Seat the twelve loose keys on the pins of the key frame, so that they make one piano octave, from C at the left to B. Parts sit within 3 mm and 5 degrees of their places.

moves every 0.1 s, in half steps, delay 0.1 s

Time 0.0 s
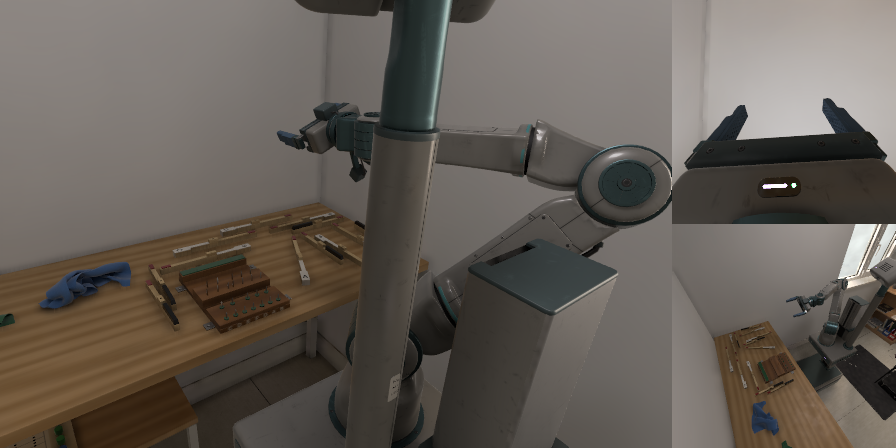C524 R487544472443508582427541445110e595541377

hold
B500500498
B500500493
B500500484
B500500475
B500500467
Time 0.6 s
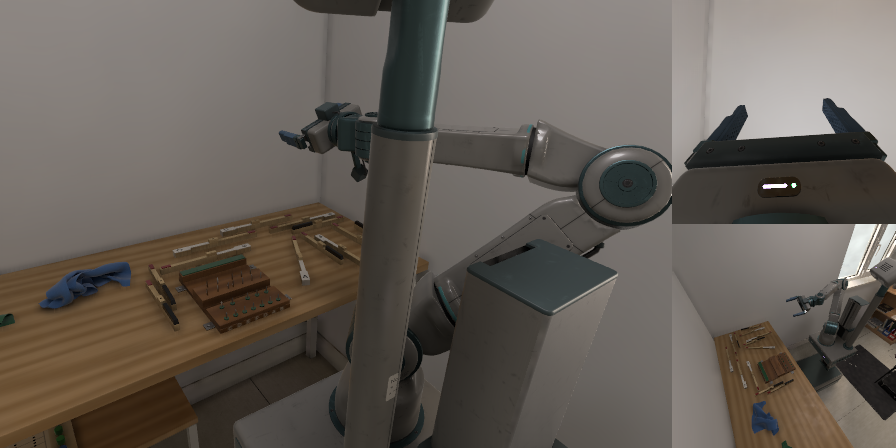C524 R489544473445508583426541447110e595541376

R502500501 B500500460
B500500453
B500500447
B500500441
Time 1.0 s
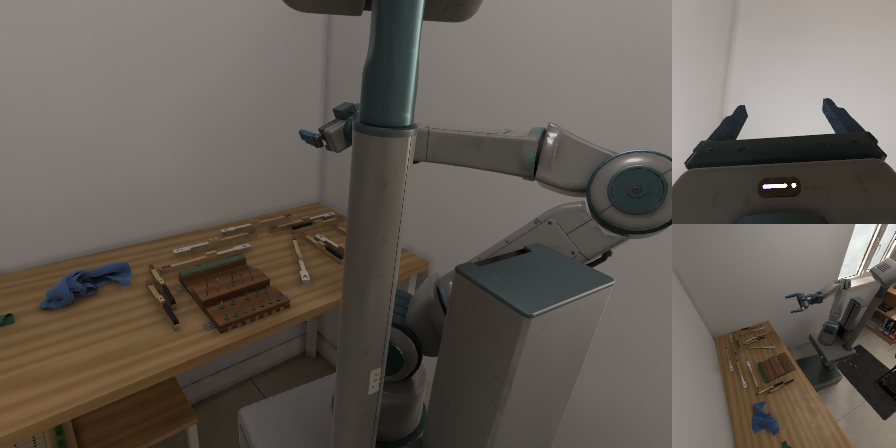C524 R501544478454508589420541455110e595541370

B500500435
B500500430
B500500425
R502500501 B500500421
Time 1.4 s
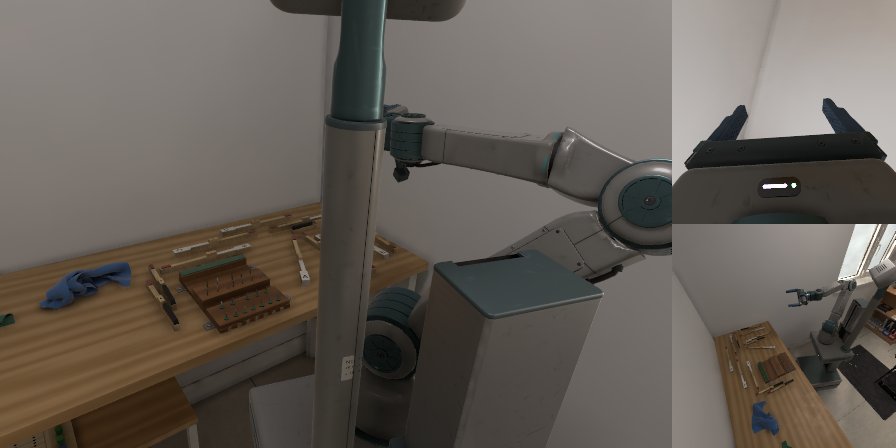C524 R521544482471508595413541470110e594541359

B500500417
B500500415
B500500413
B500500412
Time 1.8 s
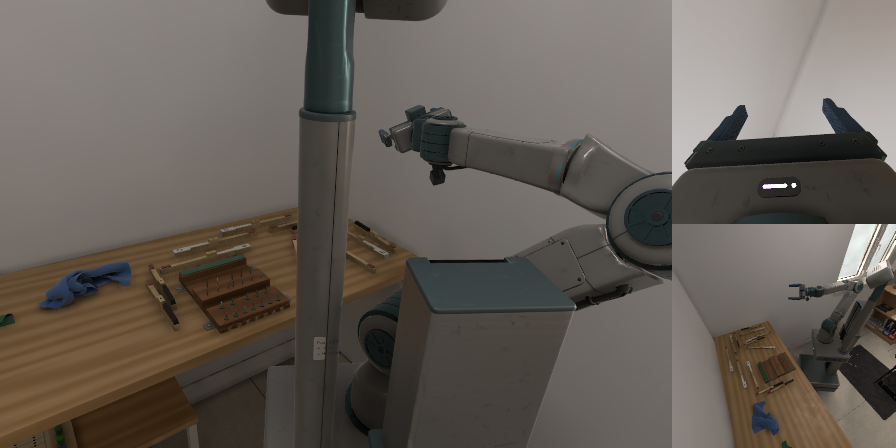C524 R547544483494508600409541491110e590541346

B500500412
B500500412
B500500414
B500500415
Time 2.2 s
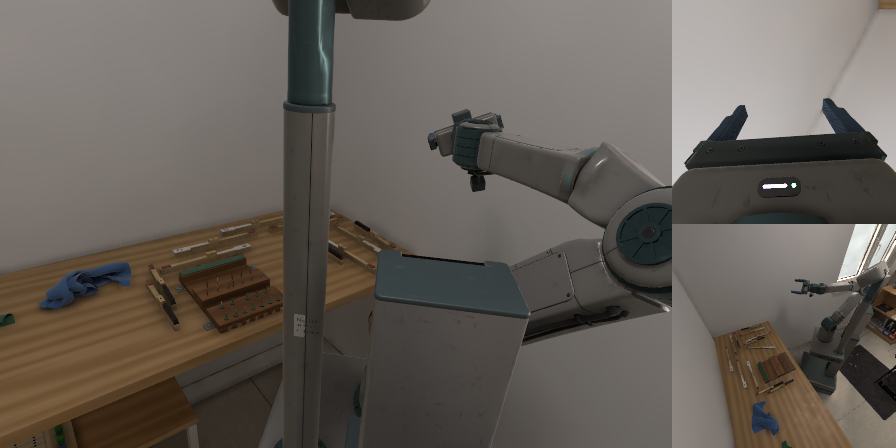C524 R575544477519508598410541514110e581541333

B500500418
B500500421
B500500426
B500500431
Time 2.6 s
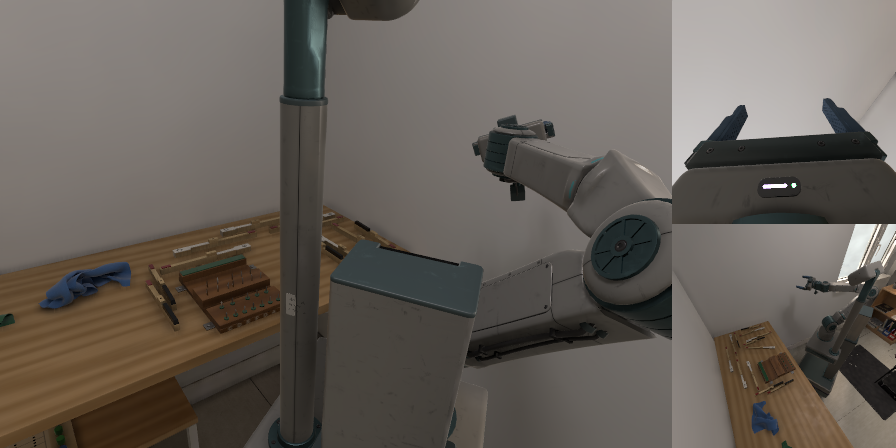C524 R598544465542508591416541535110e571541324

B500500436
B500500442
B500500449
R497500501 B500500456
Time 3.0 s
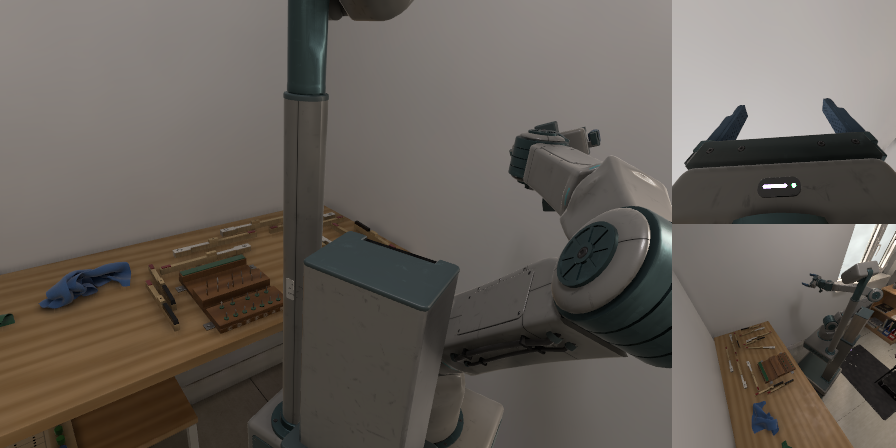C524 R615544451558508581424541551110e561541318

B500500463
B500500470
B500500478
B500500486
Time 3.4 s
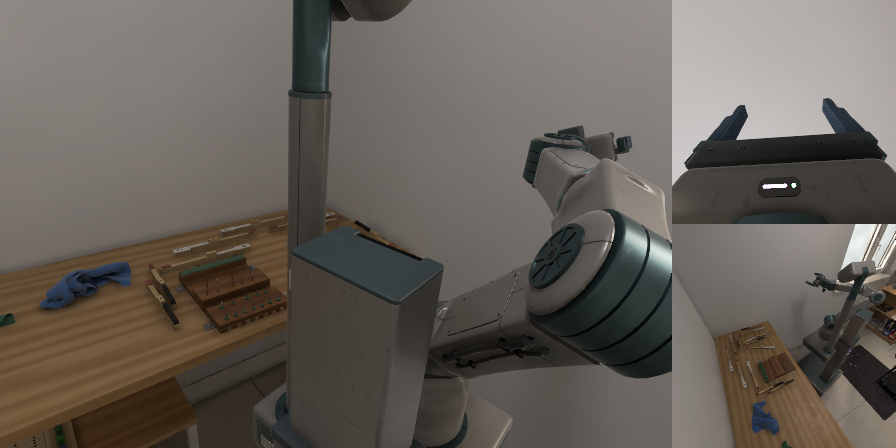C524 R623544442567508574430541559110e555541316

R499500502
B501500502
B503500510
B506500519
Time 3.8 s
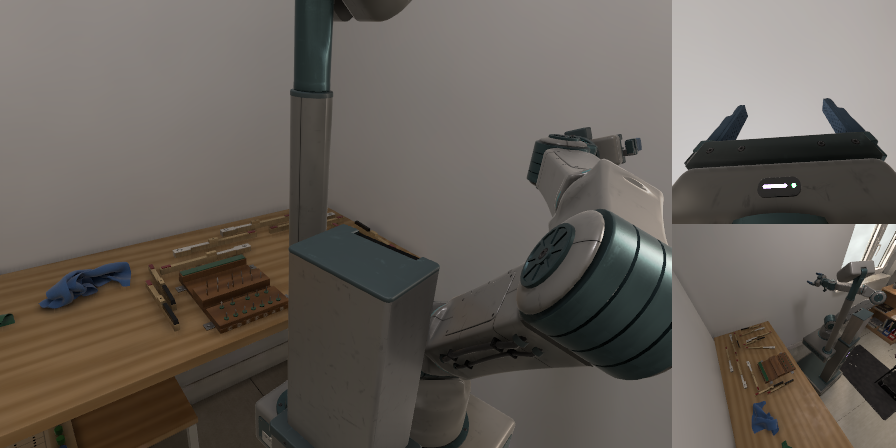C524 R625544440569508572432541561110e554541315

B508500528
R499500502 B510500535
B513501541
B515501548
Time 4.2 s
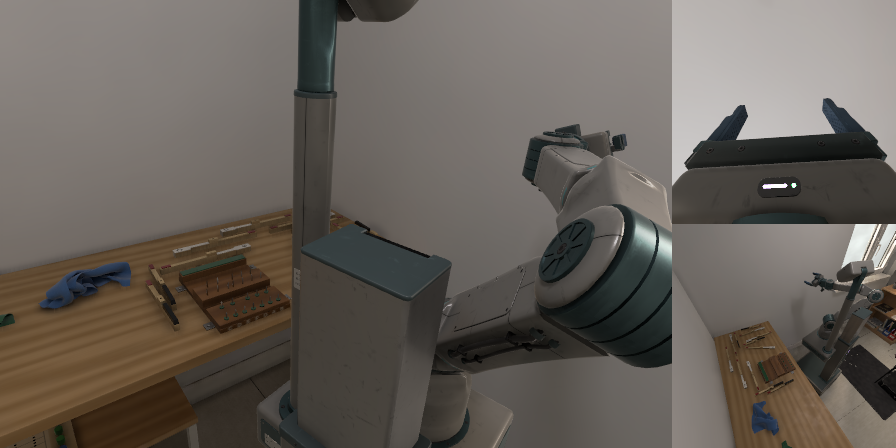C524 R622544448563508577428541556110e560541319

B517501554
B519501559
R499500502 B520501565
B522502570
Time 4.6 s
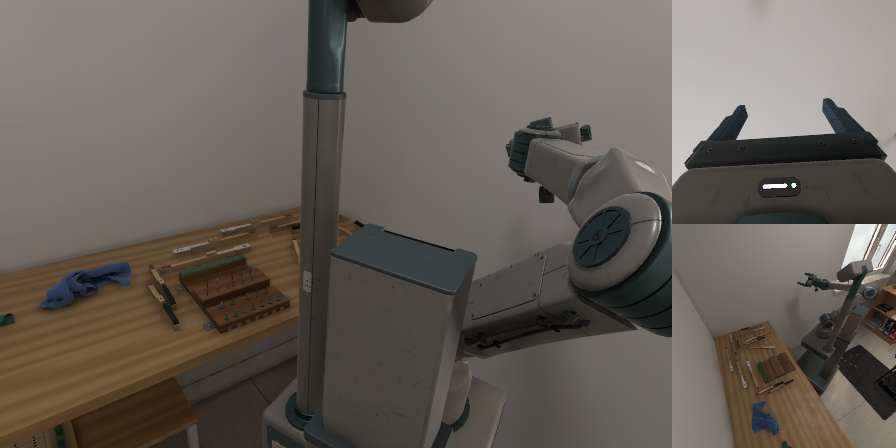C524 R613544466551508586420541544110e572541329

B523502575
B525502578
B526502581
B527502584
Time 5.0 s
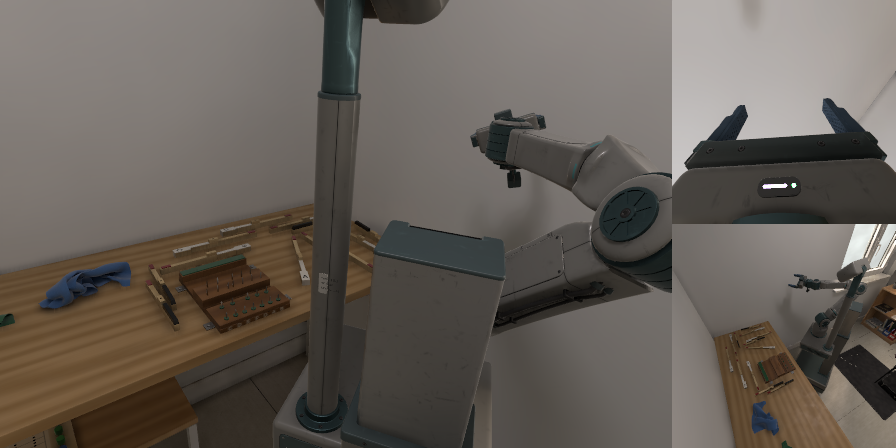C524 R597544488532508595412541526110e586541345

B527502586
B527502587
B527503588
B527503587
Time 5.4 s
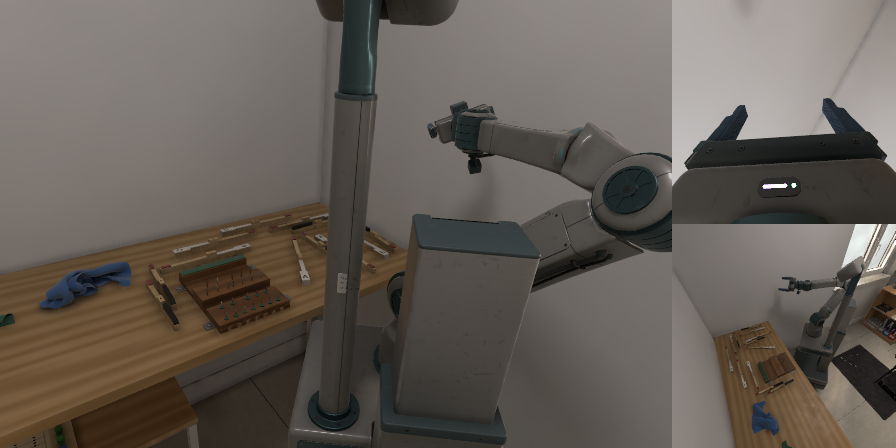C524 R573544509507508599409541504110e597540368

B527503585
B527502581
B526502580
B524502578
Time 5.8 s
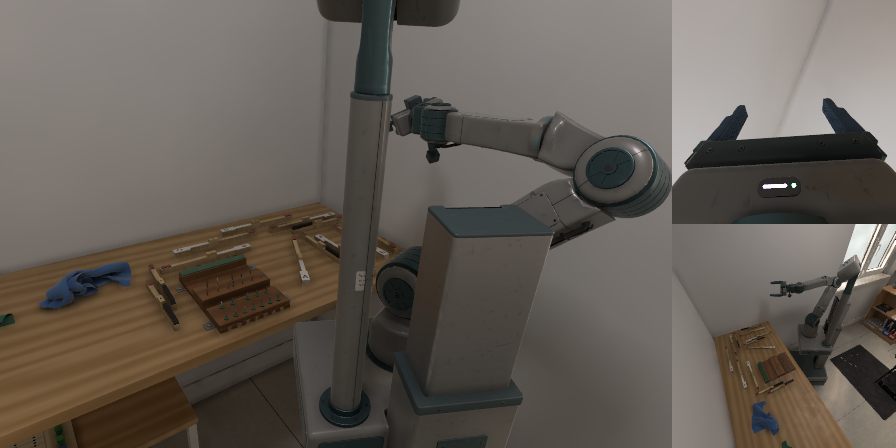C524 R543544523482508598411541481110e603540392

B523502576
B522502570
B521502565
B519502559
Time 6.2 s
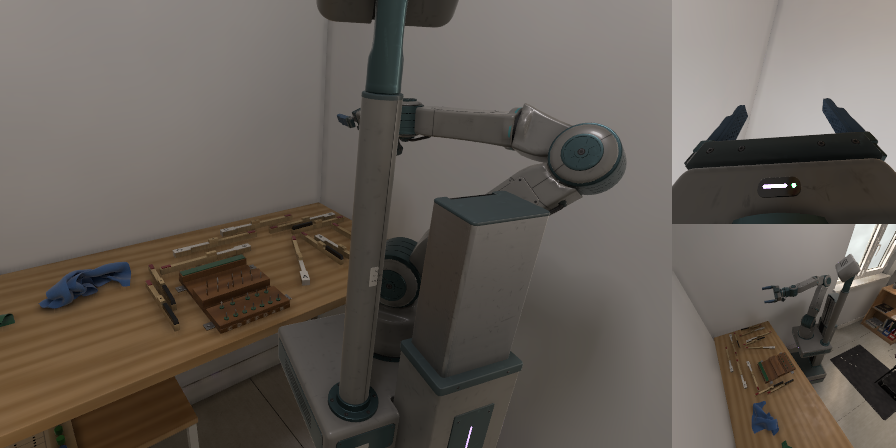C524 R516544529461508592417541461110e603540415

B517502553
B515501546
B512501540
B510501534
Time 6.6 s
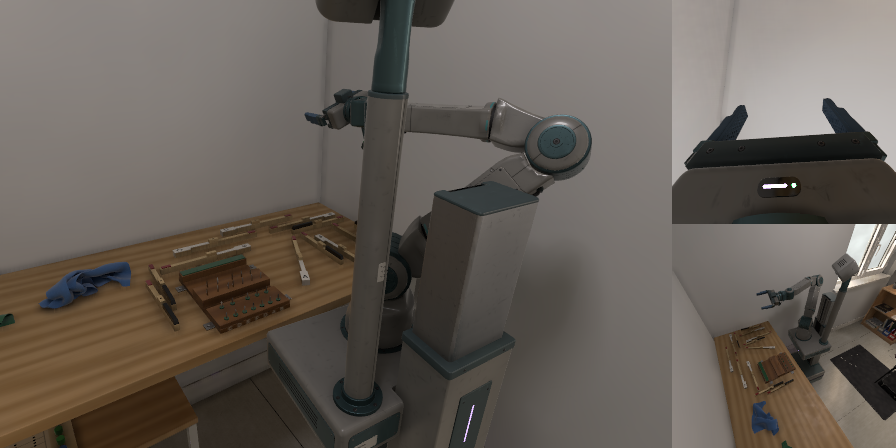C524 R495544530447508584424541449110e599540431

R503500499 B508501527
R502500501 B506501519
B503501511
hold
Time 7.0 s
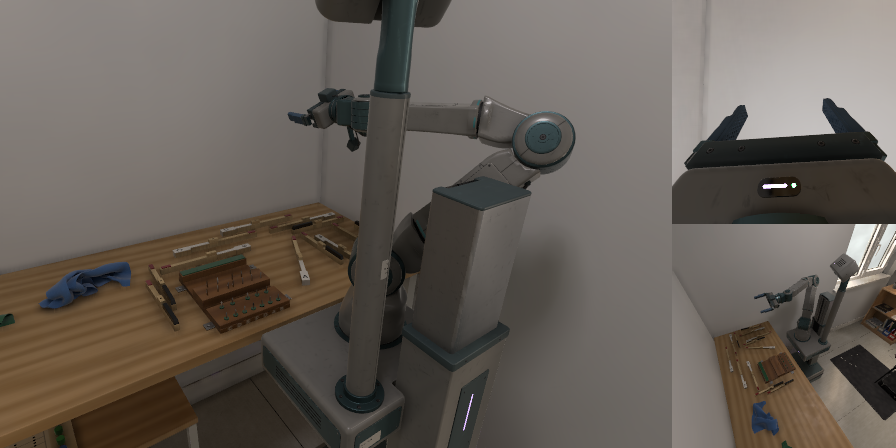C524 R485544529440508580429541443110e597541438

hold
hold
hold
B500500500
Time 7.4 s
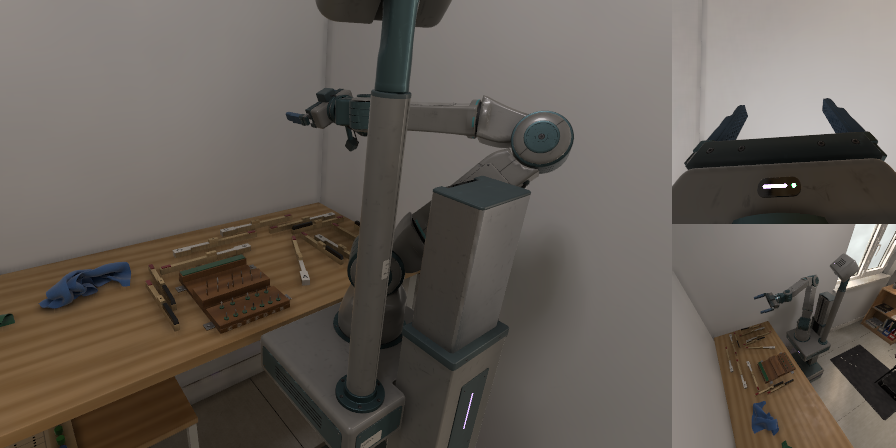C524 R484544528440508579429541442110e596541439

R499498502
R499494504501502496500
R497488508504506493500
R494484511507508492500e482482498
R493480514508508490500e477480500
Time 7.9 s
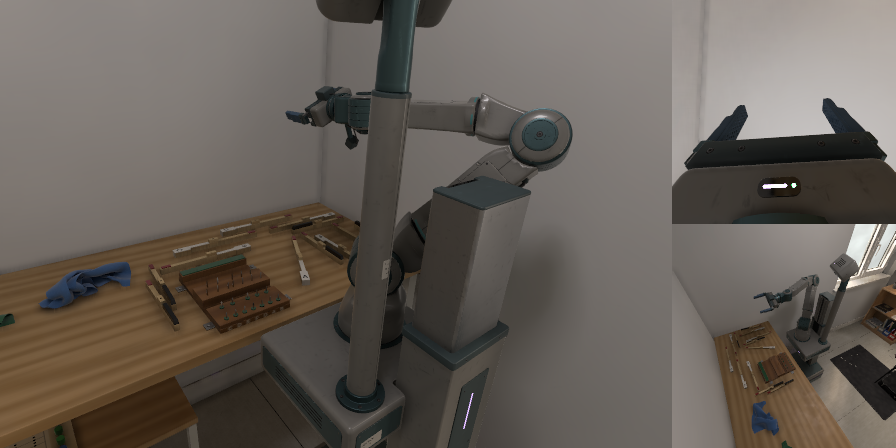C524 R484543529441508581429543444110e595539437

R492476518507510486500e469472498
R490470518508512482500e460466495
R485468520511514480500
R480466523512514479500
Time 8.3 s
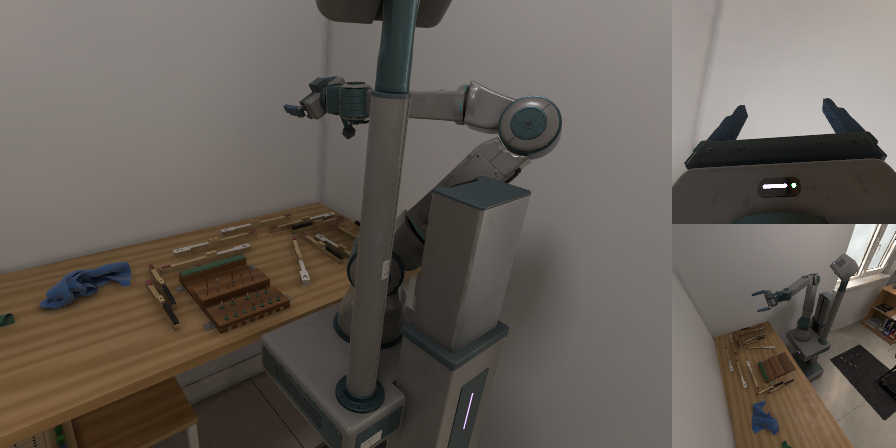C524 R483538533448509585430553452110e588533437

R473466523510516476500
R469466523512516472500
R462470523510516470500
R456474523509516469500
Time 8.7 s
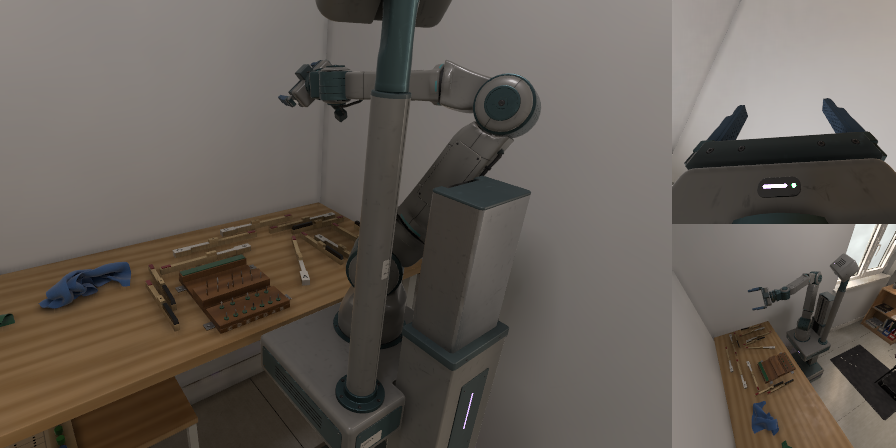C524 R478530537459510591436568464110e575524436

R447480524507516467500
R441486524506516464500e402466513
R435496524504514463500e396470515
R428508524501514460500e392474520
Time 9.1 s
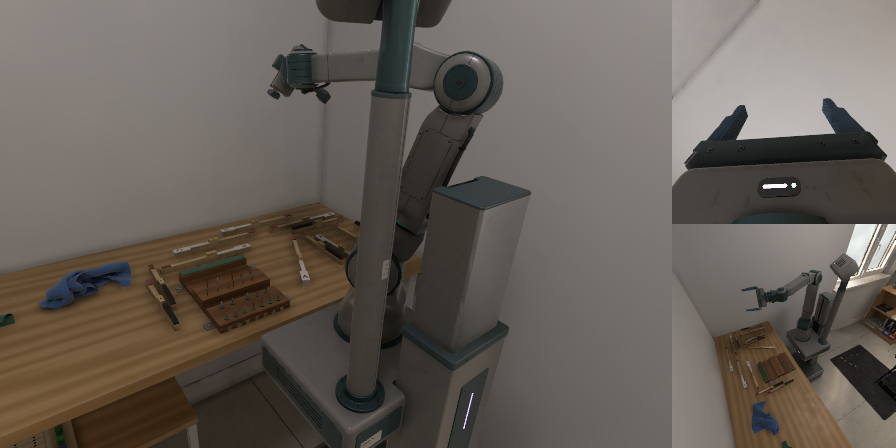C524 R467526542473513595452584475110e556516438

R423520526497512459500e387480527
R421534528493510459500e385490532
R419546527491510459500
R419560527489508458500
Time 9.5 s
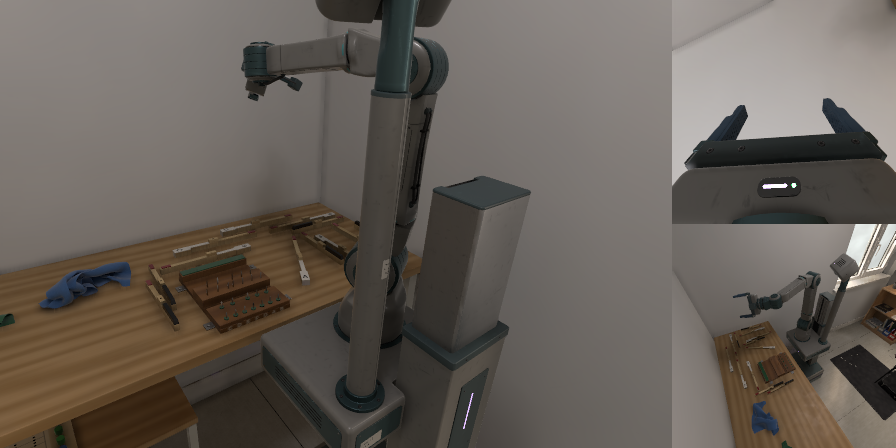C524 R451530548486521597476594477110e533512442

R419574527485506459500
R423588526480506459500e391522553
R426600525476504458500e397530560
R434610526472502459500e403536562
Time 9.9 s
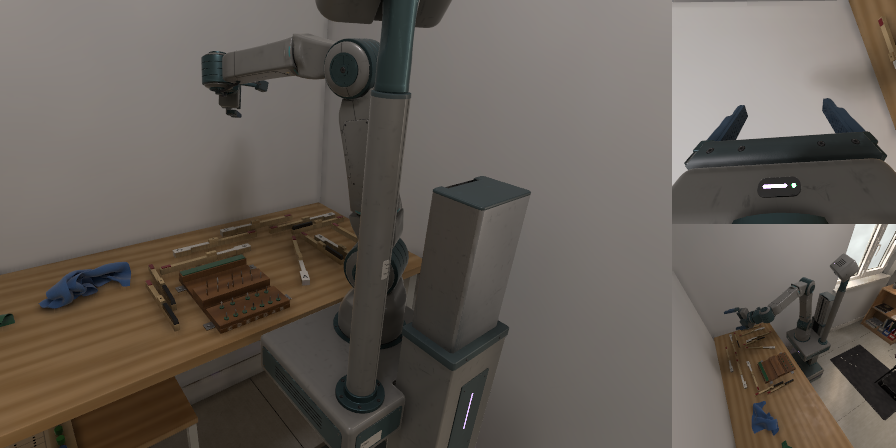C524 R434544553500533594504594467110e509515452

R438616521469500462500e409542562
R444622517467498466500e415550562
R453628513465498467500e424556563
R461630510464496469500e430558561
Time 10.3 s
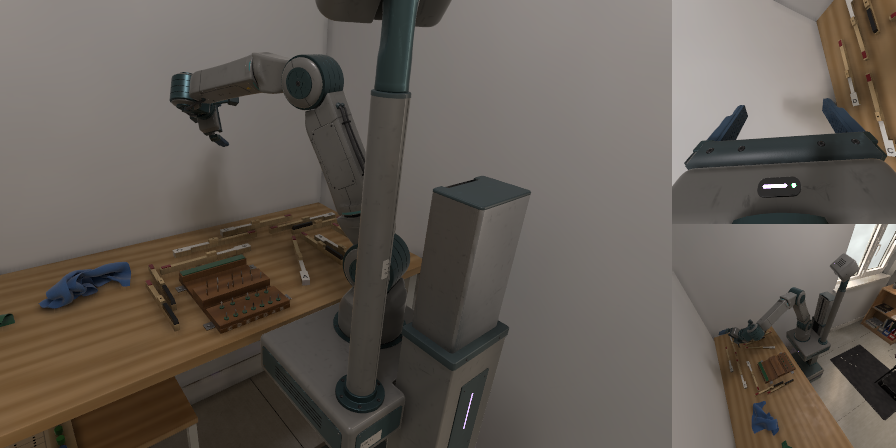C524 R421568557512551585529580448110e489524465

R466628505464496471500e437560559
R472626501462494474500e446562558
R478622497462494476500
R485614495460494480500
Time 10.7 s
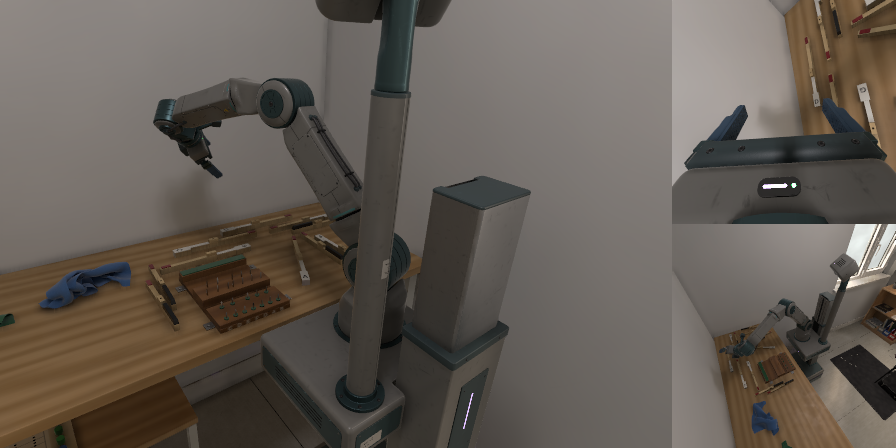C524 R413595559523568570546555431110e476537477

R488606492462494483500
R492598491465494486500
R494590487468494489500
R498580489470494490500
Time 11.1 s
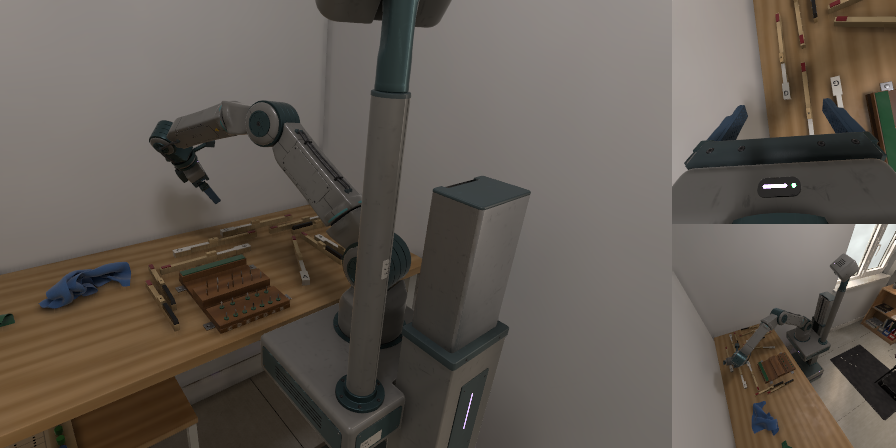C524 R411618557531581550555528421110e468550488

R498568489474494491500
R499558489477496494500
R501548490480496495500
R501536492484496497500
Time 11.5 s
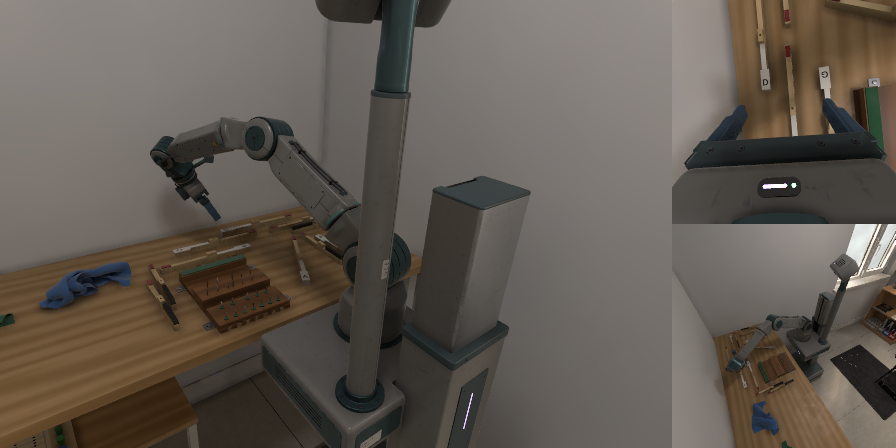C524 R410633555535587535559508420110e465560494

R500526494488498498500
R501516496
hold
hold
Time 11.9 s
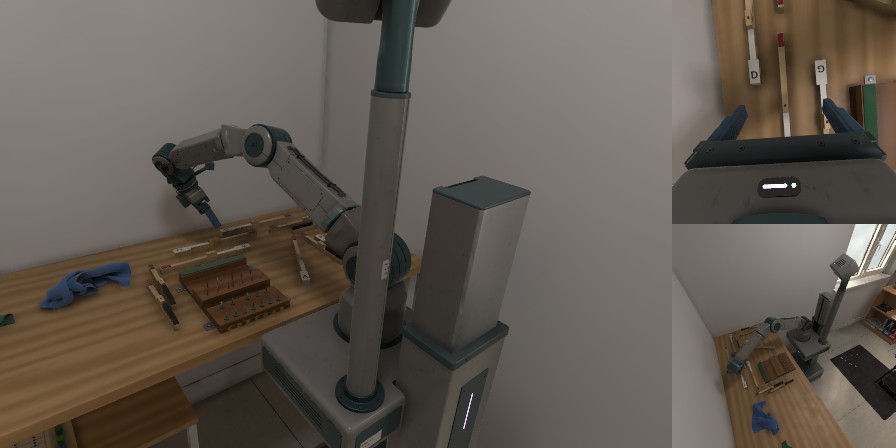C524 R410639553536589528560500420110e464564497

hold
hold
R500514500498500499460
R502526501498500499460
R501534503500500500460
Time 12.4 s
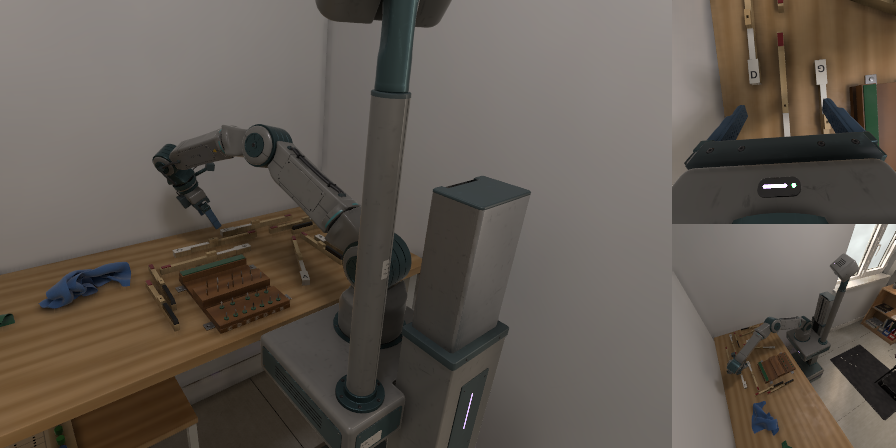C524 R410640553536589528560500420103e464565497

R504532501500500500460
R502534501500500500465
R501534503
R501532503
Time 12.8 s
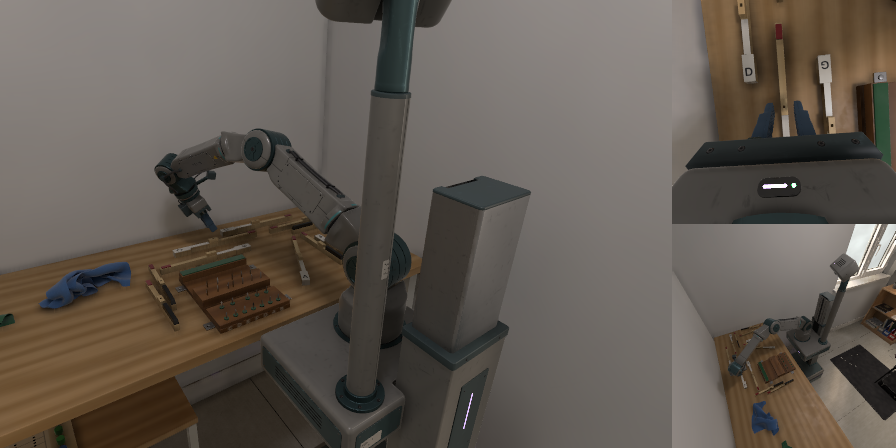C524 R411647553537589527560500420028e463567498

R502532501
R502530501
R500526500
R500522500
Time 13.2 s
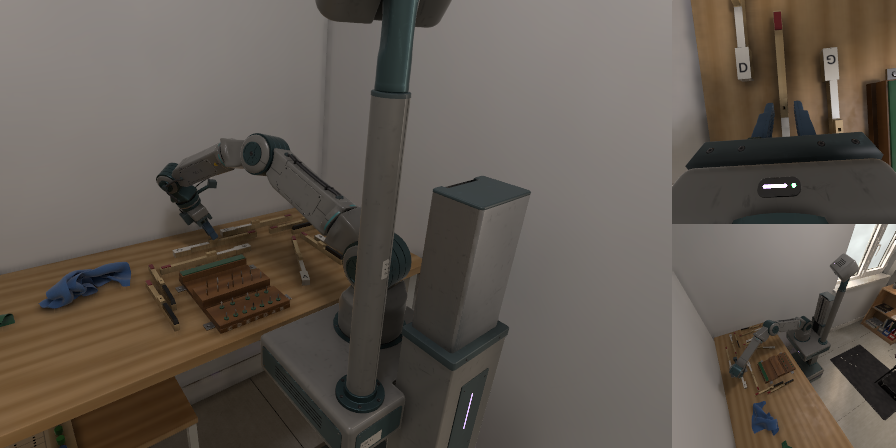C524 R411654554537589527560500420028e462570499

R500518500
R500510500
hold
hold
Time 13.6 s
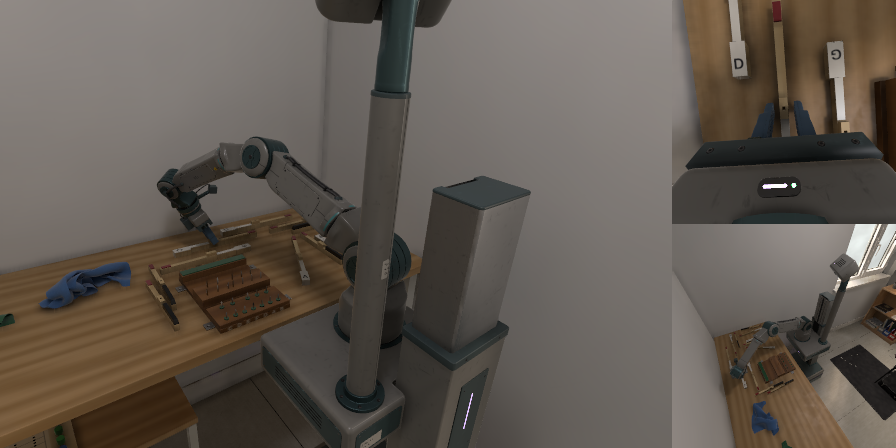C524 R411658554537589527560500420028e462572500

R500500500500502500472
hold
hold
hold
